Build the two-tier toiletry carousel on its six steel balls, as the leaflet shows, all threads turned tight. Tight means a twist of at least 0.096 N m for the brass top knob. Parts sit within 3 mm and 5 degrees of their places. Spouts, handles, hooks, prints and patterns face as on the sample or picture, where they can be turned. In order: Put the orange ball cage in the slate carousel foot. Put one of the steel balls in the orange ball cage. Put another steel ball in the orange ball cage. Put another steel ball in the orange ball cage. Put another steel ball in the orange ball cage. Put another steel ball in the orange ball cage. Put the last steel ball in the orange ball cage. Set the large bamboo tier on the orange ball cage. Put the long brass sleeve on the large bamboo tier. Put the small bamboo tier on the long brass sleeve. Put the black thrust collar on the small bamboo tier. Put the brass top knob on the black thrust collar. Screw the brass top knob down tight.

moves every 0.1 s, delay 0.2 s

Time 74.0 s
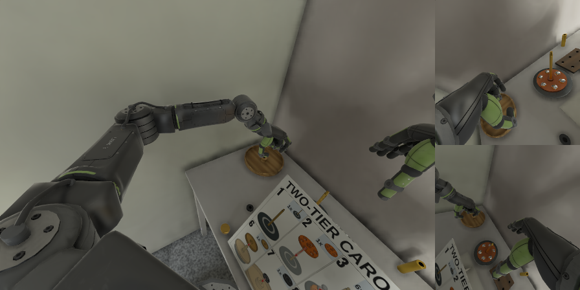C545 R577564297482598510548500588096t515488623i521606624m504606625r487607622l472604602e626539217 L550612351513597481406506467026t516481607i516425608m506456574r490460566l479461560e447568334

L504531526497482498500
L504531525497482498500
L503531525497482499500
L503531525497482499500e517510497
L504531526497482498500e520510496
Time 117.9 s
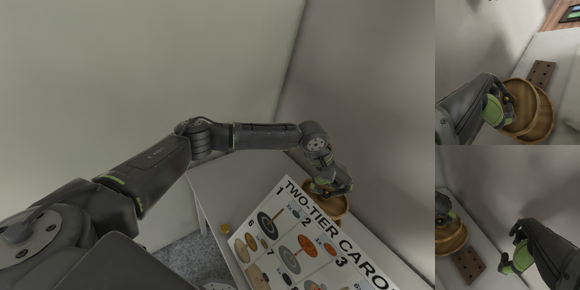C545 R623583272484598514563499578026t516519606i517575608m506544574r490540566l478539559e620552171 L581617313499599489401501515012t517472607i517435608m507455563r490457556l478458551e482573327

hold
L499501499
hold
Lt501495498i501506498
Lt500498499i500502499
L499500500500499500500t500501500i500499500
Lt499504501i499497500
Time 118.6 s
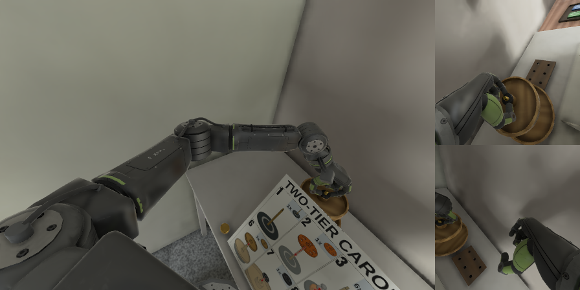C545 R623583272484598514563499578026t516519606i517575608m506544574r490540566l478539559e620552171 L581617313499599489401501515012t517472607i517435608m507455563r490457556l478458551e482574327

L499499499500501500500t500501500i500499500
L498489499500500500500t500502500i500498500
L496479501499498500500t499508500i499491500m500501504r500501502l500501501
L485477509496493499500i499491499m500502507r500502506l501502505
L472483516493488498500t499506499m500502508r500501504l501503505
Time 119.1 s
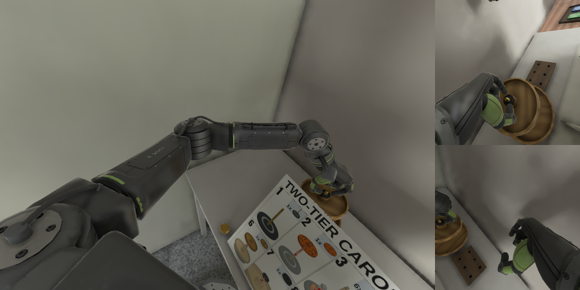C545 R623584272484598514563499578026t516519606i517575608m506544574r490540566l478539559e620552171 L581614313499599489401501514016t517475607i517432608m507455563r490457556l478458551e482573327

L459496522492485497500m500500506r500503504l500501504e455503513
L452508523492486498500m500499505r500502504l500500503e447507510
L450516519494486498500l500500503e446509505
L451520513496486499500
L452524505500486500500r500500502
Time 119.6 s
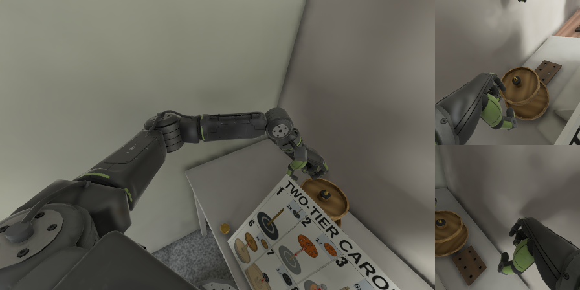C545 R623583272484598514563499578026t516519606i517575608m506544574r490540566l478539559e621552171 L563610323507597478401505491027t516482606i516424607m507456573r490461563l478460557e463572332

L453529498503486501500r500499501l501500501
L455530490504487501500r500499501
L455531486504487502500r500499501
L457530482505488503500l500501501
L459530478505490504500
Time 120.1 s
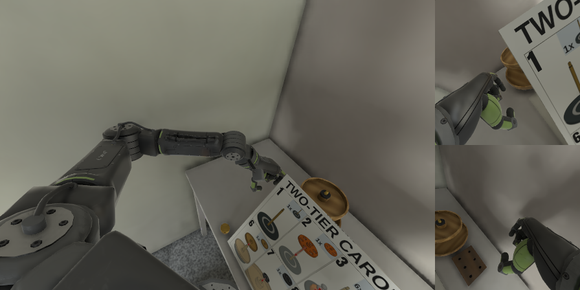C545 R623584272484598514563499578026t516519606i517575608m506544574r490540566l478539559e621552170 L541623324512598482406505467027t516482606i516424607m507456574r490460565l479460559e435579329

L461530475505491505500
L461529473506491505500
L463527472506493505500
L464526471505496505500e482508485
L471521477504499504500
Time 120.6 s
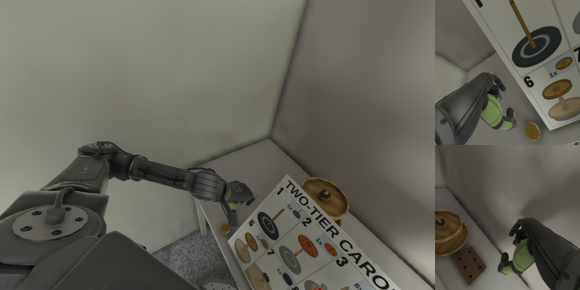C545 R623584272484598514563499578026t516519606i517575608m506544574r490540566l478539559e621552171 L517641311506600494414503448027t516482606i516424607m507456574r490460566l479461560e419587320

L480515483503501503500
L490508491502502502500
L496503497501501501500
hold
hold
